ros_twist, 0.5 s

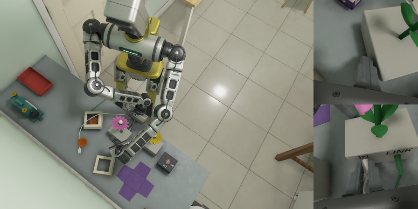R 378 83 49, 66 -20 -73, -30 -95 -1, 11. L 485 41 45, -42 -40 -81, -69 72 0, 0. Base. Camera 746 268 1338, -40 -6 -91, -30 95 7

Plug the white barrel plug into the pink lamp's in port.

right_twist: {linear: {x: -0.004, y: 0.002, z: 0.000}, angular: {x: 0.00, y: 0.01, z: 0.01}}
right_gripper: {position: 0.000}
left_twist: {linear: {x: 0.003, y: -0.002, z: 0.002}, angular: {x: -0.01, y: -0.02, z: 0.01}}
left_gripper: {position: 0.000}
cmd_vel: {linear: {x: 0.000, y: 0.000}, angular: {z: 0.000}}
